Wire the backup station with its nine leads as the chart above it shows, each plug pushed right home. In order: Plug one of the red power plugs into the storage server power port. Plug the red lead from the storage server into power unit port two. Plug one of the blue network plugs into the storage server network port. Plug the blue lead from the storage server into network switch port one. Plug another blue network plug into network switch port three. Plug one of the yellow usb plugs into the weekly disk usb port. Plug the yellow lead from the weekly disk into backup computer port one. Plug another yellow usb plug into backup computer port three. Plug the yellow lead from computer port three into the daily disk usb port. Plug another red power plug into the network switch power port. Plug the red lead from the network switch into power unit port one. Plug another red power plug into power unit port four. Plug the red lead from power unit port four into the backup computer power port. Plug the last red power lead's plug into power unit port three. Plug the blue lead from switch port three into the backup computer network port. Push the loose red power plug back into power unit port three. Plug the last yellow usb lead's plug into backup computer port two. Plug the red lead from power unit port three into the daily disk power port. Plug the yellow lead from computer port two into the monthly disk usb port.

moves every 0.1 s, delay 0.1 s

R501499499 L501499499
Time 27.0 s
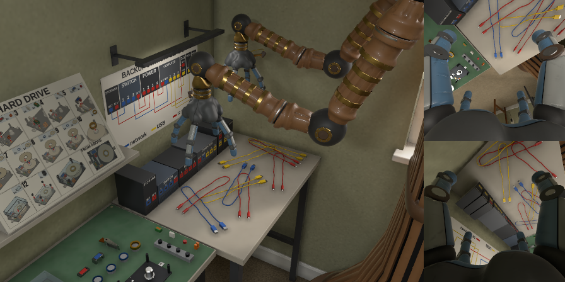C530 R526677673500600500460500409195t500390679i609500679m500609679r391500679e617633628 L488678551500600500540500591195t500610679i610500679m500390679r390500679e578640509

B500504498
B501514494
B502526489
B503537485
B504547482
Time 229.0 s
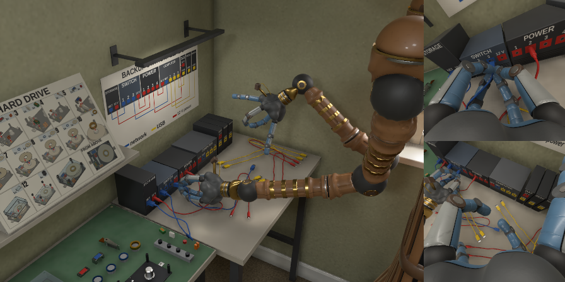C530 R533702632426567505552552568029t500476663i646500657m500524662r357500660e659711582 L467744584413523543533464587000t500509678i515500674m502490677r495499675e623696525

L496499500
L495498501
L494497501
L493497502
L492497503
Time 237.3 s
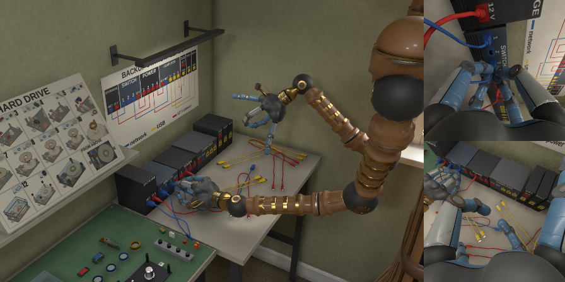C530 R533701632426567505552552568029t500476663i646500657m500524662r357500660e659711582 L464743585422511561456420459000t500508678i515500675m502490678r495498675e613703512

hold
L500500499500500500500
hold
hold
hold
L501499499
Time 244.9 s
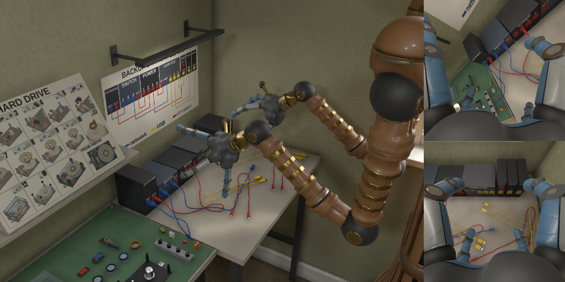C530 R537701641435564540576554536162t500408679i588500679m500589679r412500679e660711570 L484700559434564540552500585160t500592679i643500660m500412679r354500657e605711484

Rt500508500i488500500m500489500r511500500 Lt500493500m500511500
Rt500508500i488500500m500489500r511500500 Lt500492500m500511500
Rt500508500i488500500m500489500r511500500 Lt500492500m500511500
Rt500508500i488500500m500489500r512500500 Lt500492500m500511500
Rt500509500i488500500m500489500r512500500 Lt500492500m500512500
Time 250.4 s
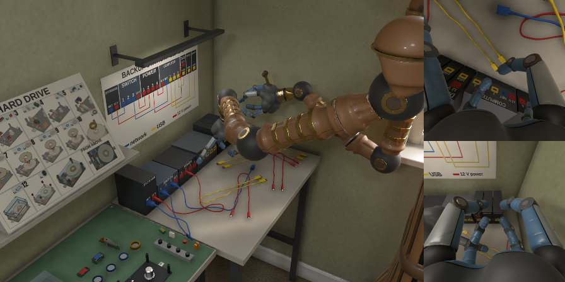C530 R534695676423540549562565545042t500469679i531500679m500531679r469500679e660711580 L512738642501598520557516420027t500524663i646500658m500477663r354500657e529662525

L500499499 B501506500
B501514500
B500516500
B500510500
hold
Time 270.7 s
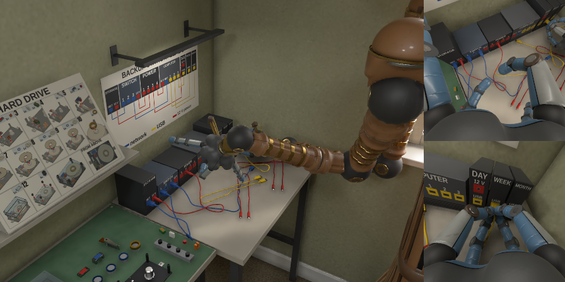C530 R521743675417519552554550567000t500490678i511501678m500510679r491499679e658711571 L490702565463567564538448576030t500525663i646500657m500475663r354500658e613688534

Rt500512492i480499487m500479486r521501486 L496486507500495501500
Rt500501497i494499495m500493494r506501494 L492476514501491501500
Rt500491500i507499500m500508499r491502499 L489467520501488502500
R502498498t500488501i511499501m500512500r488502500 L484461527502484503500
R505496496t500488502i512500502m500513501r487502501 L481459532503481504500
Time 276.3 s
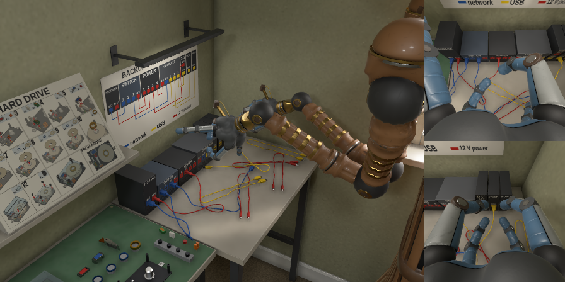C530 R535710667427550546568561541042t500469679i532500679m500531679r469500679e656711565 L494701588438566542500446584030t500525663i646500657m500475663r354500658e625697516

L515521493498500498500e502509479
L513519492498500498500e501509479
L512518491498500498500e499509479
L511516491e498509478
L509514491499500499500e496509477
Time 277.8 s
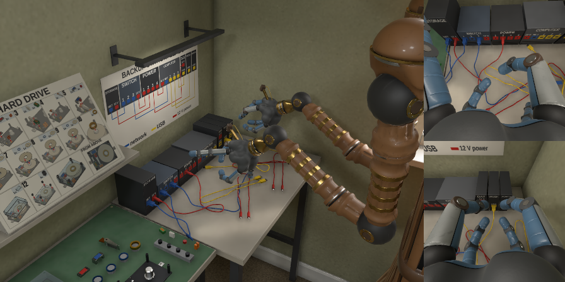C530 R535710666427550546568561541042t500469679i532500679m500531679r469500679e656711565 L503717579435566538499449586030t500525663i646500657m500475663r354500658e614710481

L496493502502500502500e482503490
L496492502502500502500e482503491
L497491503502500502500e483502493
L497490503502500502500e484501494
L497491503502500502500e486501495
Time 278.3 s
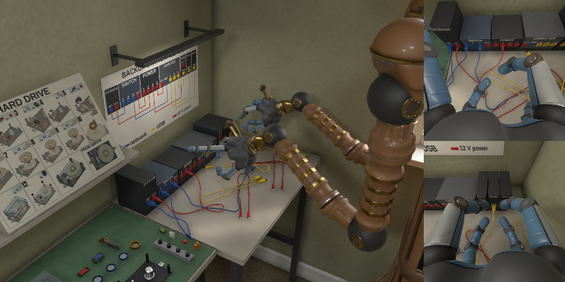C530 R535710666427550546568561541042t500469679i532500679m500531679r469500679e656711565 L500713581432562540501446584030t500525663i646500657m500475663r354500658e606711477

L498492504502500501500
L498492504502500501500
L498493503502500501500
L499494502502501501500
L500495501
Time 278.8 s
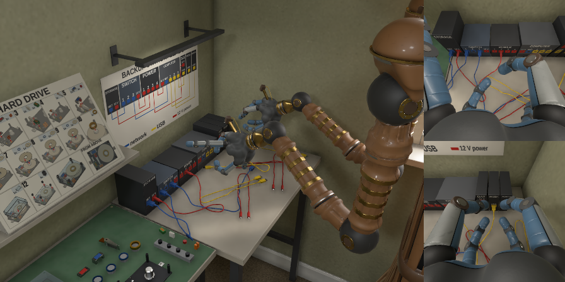C530 R535711666427550546568561541042t500469679i532500679m500531679r469500679e656711565 L498709584431559542502443582030t500525663i646500657m500475663r354500658e602711476

L500496501501500501500
hold
L500499499
hold
hold
R497502503500500501500 L503499503496502498500
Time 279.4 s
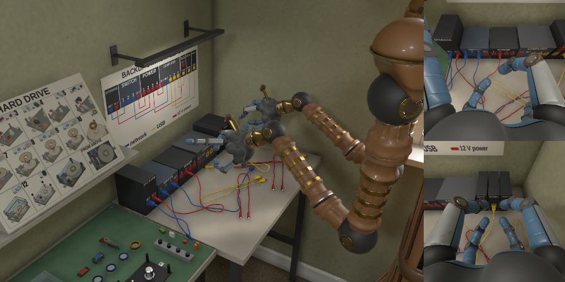C530 R535711666427550546568561541042t500469679i532500679m500531679r469500679e656711565 L498708584431558543503442581030t500525663i646500657m500475663r354500658e601711476

R494505506501500502500 L506499507491504495500t500498499i498500502m500504498r502500501e453497498
R492506507501500502500 L507499511488507493500t500498500i500501500m500501500r500500499
R492506506501500502500 L509498514486509491500t500498499i499500501m500503498r501500501
R493505507501500503500 L510498514485509490500t500500501i500500499m500500501r498500499
R494504506 L512500516483511489500
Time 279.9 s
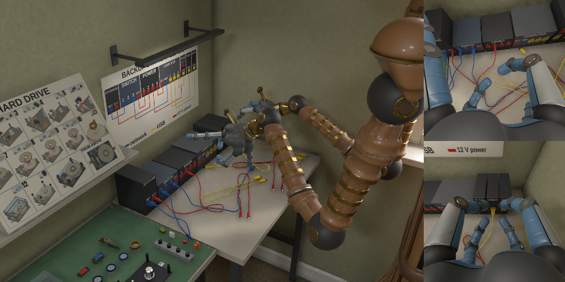C530 R530714671425546547565563542042t500469679i532500679m500531679r469500679e656711569 L503709590444575536508461592025t500523662i644500659m500478662r354500658e571706478

R496502505501500502500 L514502518482513487500i502500498
R497502504 L514503520481514485500i503500497
R498501502501499501500 L515508523480517482500i503500497
R499500501 L517515526479520479500i505500496
L518519527481519478500e466462546
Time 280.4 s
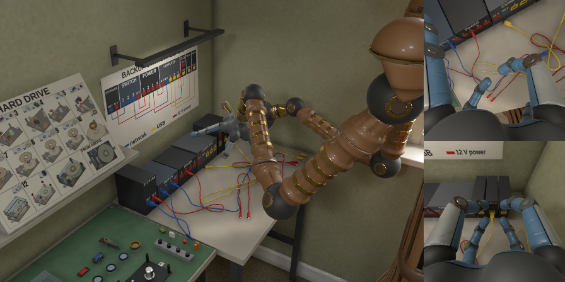C530 R528715673424544547564564543042t500469679i532500679m500531679r469500679e657711572 L511715602477596515530492595026t500524663i641500662m500477663r354500658e543689498

L517520524485516478500i505500496e477466542
L515521521487513479500i504500496e487470540
L514521520489510481500i502500498e493471541
L511521518492507484500e497474537
L509521515493505486500
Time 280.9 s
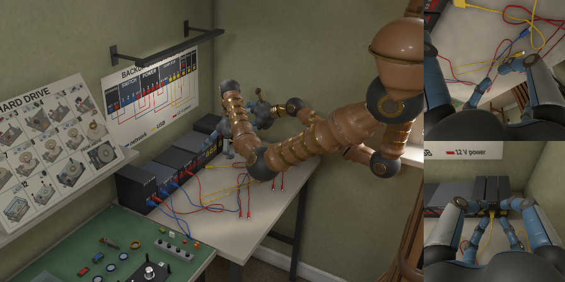C530 R528715673424544547564564543042t500469679i532500679m500531679r469500679e657711572 L520727614514598490550501587026t500524663i646500657m500477663r354500658e536672520

L507522513494504487500
L504523511496502491500
L501524508498500495500
L499522504500500498500
L498518501
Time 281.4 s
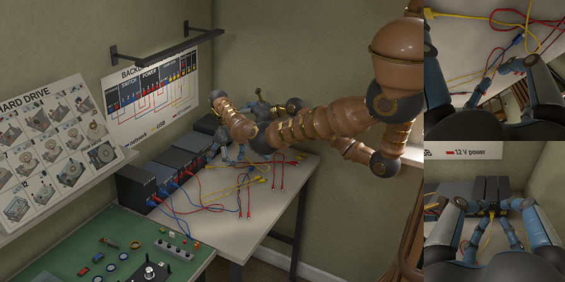C530 R528715673424544547564564543042t500469679i532500679m500531679r469500679e657711572 L522740619529594480553501585026t500524663i646500657m500477663r354500658e539662536

L498512499
L499508498
L501504497
L502502495
L503501492
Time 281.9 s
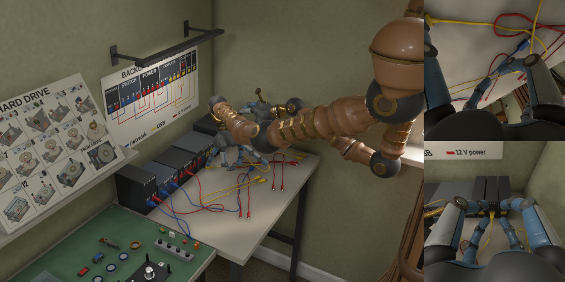C530 R528715673424544547564564543042t500469679i532500679m500531679r469500679e657711572 L522745619528594482554500584026t500524663i647500656m500477663r354500658e540663535

L503500489
L504500486i498499502
L505500484i497499503
L506499483
L507499484i497499502
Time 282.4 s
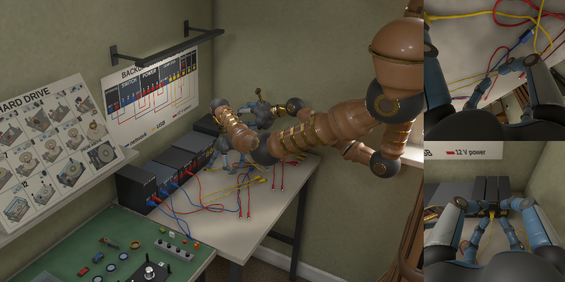C530 R528715673424544547564564543042t500469679i532500679m500531679r469500679e657711572 L524745613528595482554500584026t500524663i647500656m500477663r354500658e539671526

L508500485i497499503
L509500485i496500503e499507489
L509500485i495500504
L510500486i496500503
L511501486i495500503
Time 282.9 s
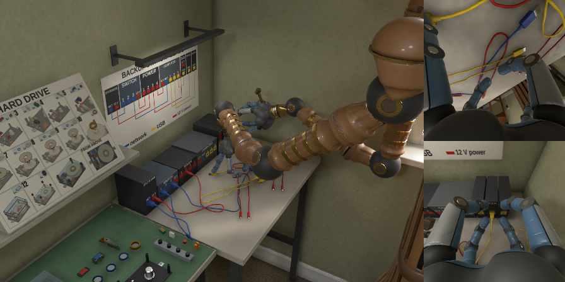C530 R528715673424544547564564543042t500469679i532500679m500531679r469500679e657711572 L528744606527595483553500585026t500524663i641500662m500477663r354500658e540678518

L512501486i499500501
L512501487i500500499
L512502488i504499496
L510501490i504499496
L508500492i502499497
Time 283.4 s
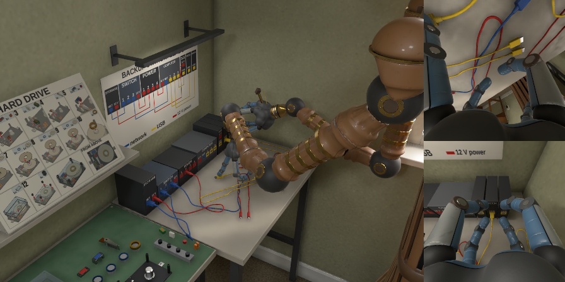C530 R528715673424544547564564543042t500469679i532500679m500531679r469500679e657711572 L534744600527595483553500585026t500524663i641500662m500477663r354500658e543684512

L506498494i504500495
L503494496i502500496
L501486497i503500495
L501478499i508500492e492493503
L501474499i504500497e485489502
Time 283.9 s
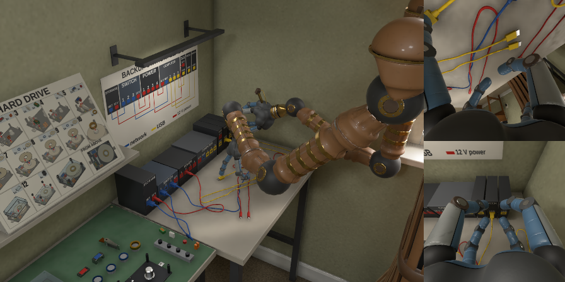C530 R528715673424544547564564543042t500469679i532500679m500531679r469500679e657711572 L535739599528594482553500585026t500524663i643500659m500477663r354500658e542683511

L500474499i503500499e480485500
L500480499e482486500
L499488499500500499500e487489500
L494495501502501500500e488491498
L489501503505504502500e490493496
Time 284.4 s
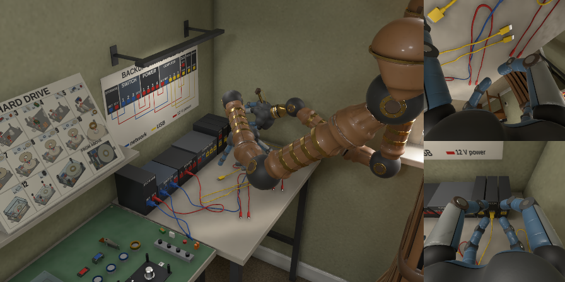C530 R528715673424544547564564543042t500469679i532500679m500531679r469500679e657711572 L534730600528595483554499584026t500524663i646500657m500477663r354500658e534678510

L483505505509511503500e491495494
L478507507512518503500
L476508508514525504500
L476509508515531504500
L477509508515534505500e488494489
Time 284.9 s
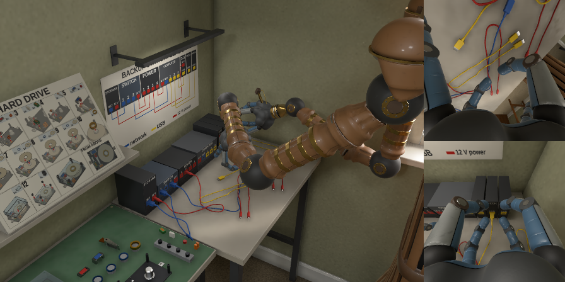C530 R528715673424544547564564543042t500469679i532500679m500531679r469500679e657711572 L522735604518598496583488554026t500524663i646500657m500477663r354500658e529676505

L479508507514536506500e487493489
L480506507513537506500e489493490
L480505507512537507500e490494491
L479504507511536509500e489493491
L480505506510535509500e490493491
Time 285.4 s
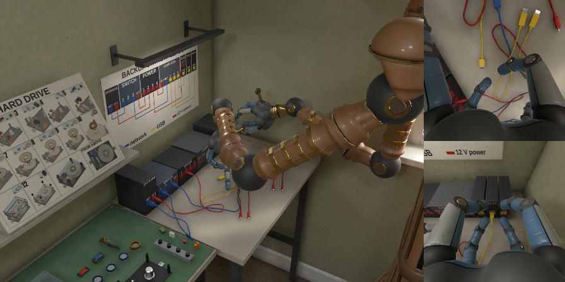C530 R528715673424544547564564543042t500469679i532500679m500531679r469500679e657711572 L509739610507599510598495483026t500524663i646500658m500477663r354500658e523672500

L483504506508532509500e492494493
L485504505507527508500e493495494
L490503503505519506500
L494501501504512504500
L498499501502506502500
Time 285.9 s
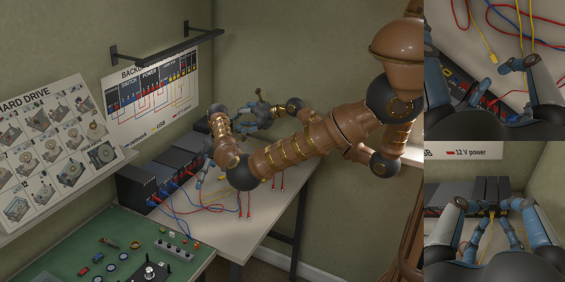C530 R528715673424544547564564543042t500469679i532500679m500531679r469500679e657711572 L502741613501598520580511442026t500524663i646500658m500477663r354500658e519670496

L500499500
hold
hold
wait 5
L502503501499502500500
L503507502497505500500
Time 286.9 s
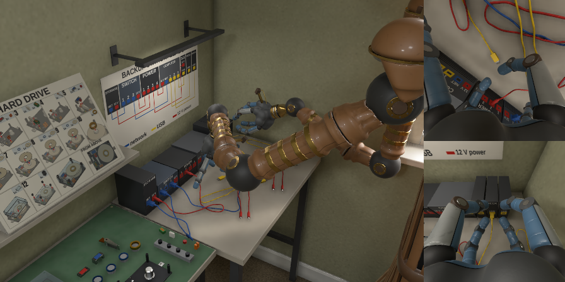C530 R528715673424544547564564543042t500469679i532500679m500531679r469500679e657711572 L502742613501598520579511440026t500524663i646500658m500477663r354500658e519669497

R501499499 L505514504494509499500
L506520505493511499500
L506523505493511499500
L505522504494510500500
L503519502496506500500
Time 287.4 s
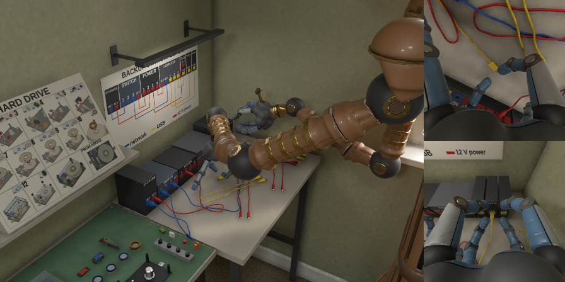C530 R528715673424544547564564543042t500469679i532500679m500531679r469500679e657711572 L504752616505600508567502426026t500524663i646500658m500477663r354500658e522665510

L502515500498502500500
L501509499e502498507
L501506498t500497500m500503500e501498504
Lt500495500m500505500
L500504498501500499500
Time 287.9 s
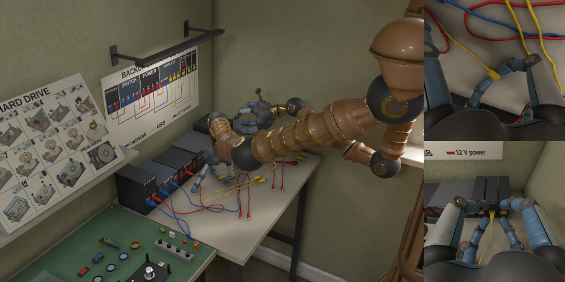C530 R529715673424544547564564543042t500469679i532500679m500531679r469500679e657711572 L505757616504600503564500423023t500522662i646500658m500479662r352500656e524664514

Lt500496501m500504501
Lt500496501m500504501
hold
Lt500496498i498500501m500507496r504500503
Lt500491493i495500505m499515489r507500506
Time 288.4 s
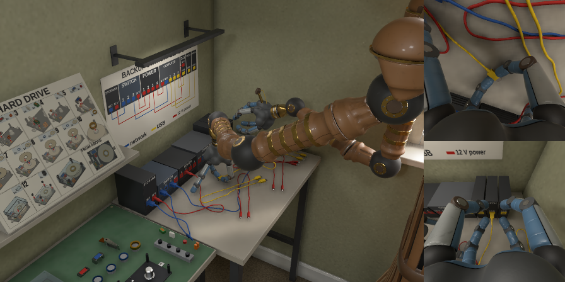C530 R528715673424544547564564543042t500469679i532500679m500531679r469500679e657711572 L505757616504600503564500423012t500516662i646500658m501484662r352500656e524664514

Lt500489491i493500506m499518486r508500507
Lt500490493i492500506m499516489r507500506
Lt500491494i492500506m499515490
Li492500506r507499506
Li492500505m499514490
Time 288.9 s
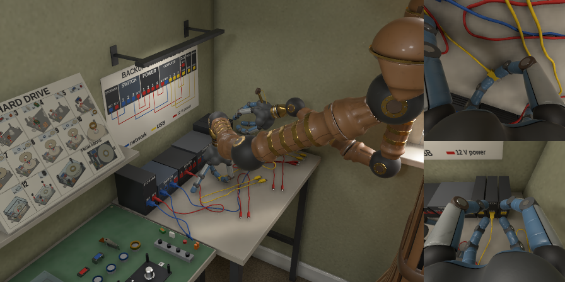C530 R528715673424544547564564543042t500469679i532500679m500531679r469500679e657711572 L505758616504600503564500423010t500515661i636500665m501485661r353501656e524664515

Lt500492495i492500505m499514491
Li492500505m500513491
Li492500505
Li492500505
L501500498i492500505m500512492
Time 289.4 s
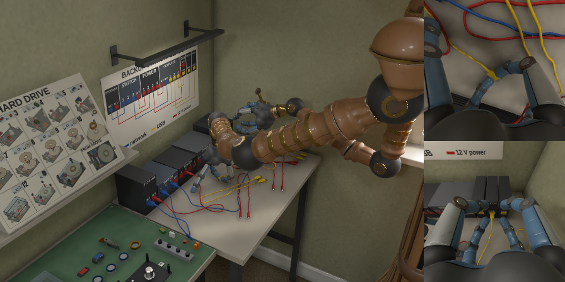C530 R528715673424544547564564543042t500469679i532500679m500531679r469500679e657711572 L505758616504600503564500423010t500515662i633500668m500485661r353500656e524664514

L501496499t500493495i492500505
L502489500i492500505
L503482500i492500505r507500506
L504476499501501499500t500493495i491500505r508500506
R501499498 L505473497501504499500t500492494m500514490r508500506
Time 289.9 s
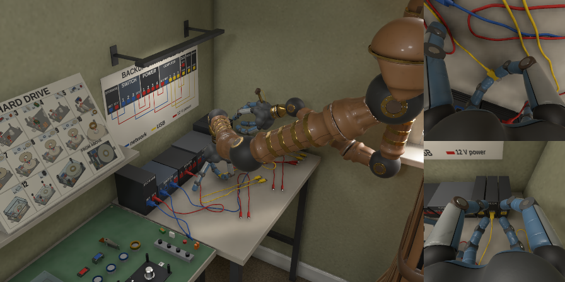C530 R528715673424544547564564543042t500469679i532500679m500531679r469500679e657711572 L505752617505600504564500423010t500515662i623500674m500485662r360500662e522663512

R501500493497500502500 L509473490500509500500t500487490i496500502m500520484r508500506
R500501486492499504500 L513475484501515501500i498500501m500521483r508500505e488497481
R500502477486498506500 L516478477505522502500i498500501r508500505e486502467
R500503469480497509500 L516483472509527503500t500487490r508500505e489509453
R499503464477497510500e496499482 L513490473515525503500r508500505e495517444
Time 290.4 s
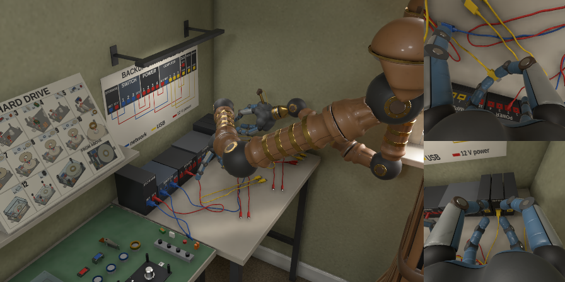C530 R528717665419545538558575533042t500469679i532500679m500531679r469500679e656711565 L512739609504600509539507408009t500515662i618500677m500485662r372500670e515665495

R499504462476496510500 L508494478520522503500r509500505
R499505463476496511500 L504497482522518503500
R499505466478496510500 L501498487524513502500
R499505468479496509500 L499498491525510501500i499500500r504500501e518519444
R500505469479496509500 L497497492526507501500e521516447
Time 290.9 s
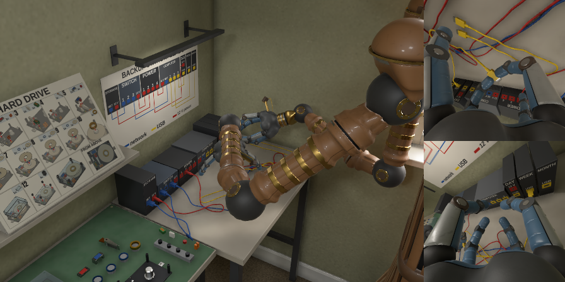C530 R527719645409539514540592499042t500469679i532500679m500531679r469500679e654710553 L515736600506588547505547412009t500515662i617500677m500485662r381500676e522678461

R500506469479496510500 L495496492527505500500
R500505468479497510500 L494495493528504500500
R499504471481497508500 L493495495526502499500
R500504476484497507500e495497488 L492495497522500499500
R500505479486497507500e494497489 L492495498520500499500
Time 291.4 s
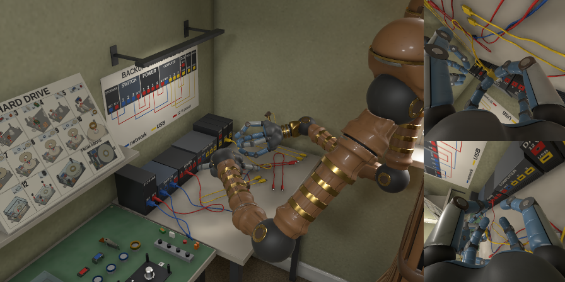C530 R526721627403525496525590465042t500469679i532500679m500531679r469500679e651707542 L511732598510556582498583444009t500515662i616500677m500485662r384500677e538688441

R500504479486497507500 L493495498519500499500
R500503479486498506500 L493494498519500499500
R500503478486498506500 L493493499520500499500
R501504478486497507500 L492492500520500499500
R501504479486497507500 L493492500519500500500
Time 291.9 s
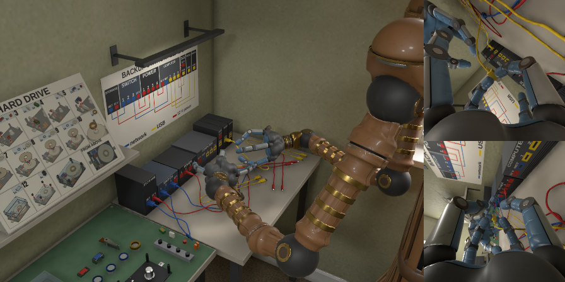C530 R525723614401510487516580442042t500469679i532500679m500531679r469500679e649705535 L506727598511522597500598478009t500515662i616500677m500485662r384500676e557699444

R500503483488498505500 L494492500516500500500
R500502488492499503500 L496493501512500500500
R501501494496499502500 L499496501506500500500
hold
R501499500
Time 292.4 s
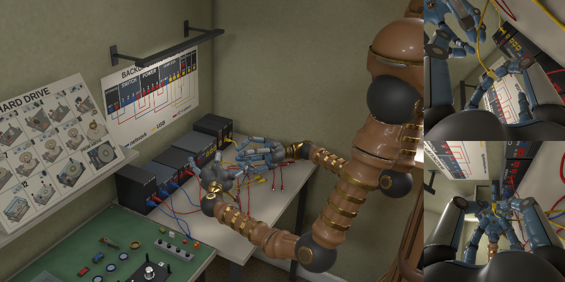C530 R525724608401500484512571430042t500469679i532500679m500531679r469500679e649704532 L503724598511500599500600500009t500515662i616500677m501485662r384500676e565704453

hold
hold
hold
R502500501
hold
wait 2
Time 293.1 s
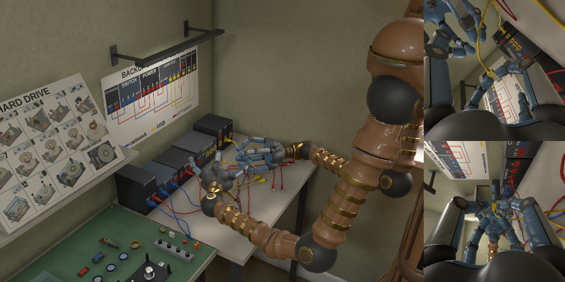C530 R525724608401500483512571430042t500469679i532500679m500531679r469500679e649704533 L503724598511500599500600500009t500515662i616500677m500485662r384500676e565704453

hold
hold
R499499497t500502500i499500500
R496499493t500506500i495500500m500496500r504500500
R490499488500499500500
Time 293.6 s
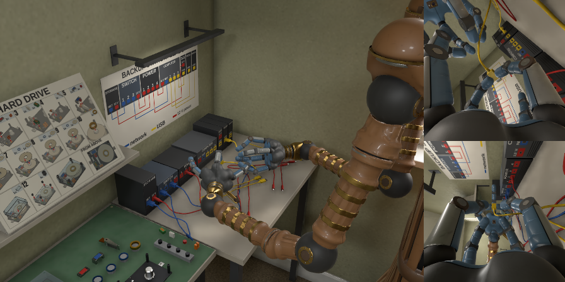C530 R525724607401500483512571430041t500470679i531500679m500531679r469500679e649704532 L503724598511500599500600500009t500515662i616500677m500485662r384500676e565704453

R485499485t500506500i495500500m500496500r504500500e495499498
R482499484i495500500m500495500r504500500e494498498
R480499485i496500500r504500500e496499500 L501500500
R482499488500500501500i499500500m500499500r502500500e496500503
R487499493t500505498i495500497m500496498r504500498e496501504
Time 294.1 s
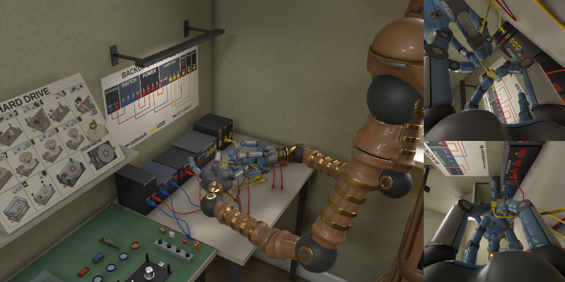C530 R514724599402500482513571430028t500477679i524500679m500524679r475500679e647703531 L503724598511500599500600500009t500515662i616500677m500485662r384500676e565704453

R492499496500500500500t500501500i499500500m500499500r502500500e497501503
R496499499
R499499500t500498501
hold
Rt500503500i497500500m500498500r502500500
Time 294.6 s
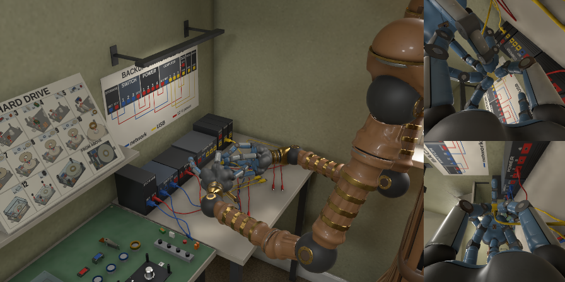C530 R511724597402500482513571430026t500478679i523500679m500523679r477500679e646703532 L503724598511500599500600500009t500515662i616500677m500485662r384500676e565704453

Rt500505500i495500500m500495500r505500500
Rt500506500i494500500
Rt500505500i494500500m500495500r505500500
Rt500506500i494500500m500495500r505500500
Rt500506500i494500500m500495500r505500500
